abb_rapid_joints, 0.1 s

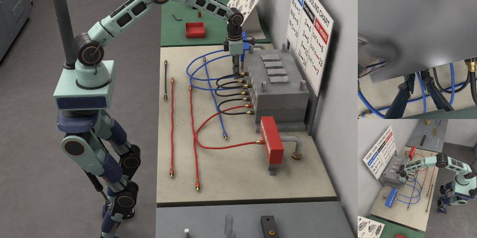R joints -22 54 -12 68 9 55 11, 654 169 69, 8 -2 -100, 0 -100 2, 17. Torso joints 387. Base. Camera 384 -1483 1095, 0 79 -61, 100 -2 -3
MoveAbsJ [-22.4,53.8,-11.6,67.8,8.9,55.0,11.1], vmax, fine, tool0;
g_MoveTo 17.5;
Set_torso [387.1];
Set_base [0.0,0.0,0.0];

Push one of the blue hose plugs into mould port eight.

MoveAbsJ [-22.4,53.4,-11.5,67.9,8.7,55.3,10.6], vmax, fine, tool0;
g_MoveTo 23.6;
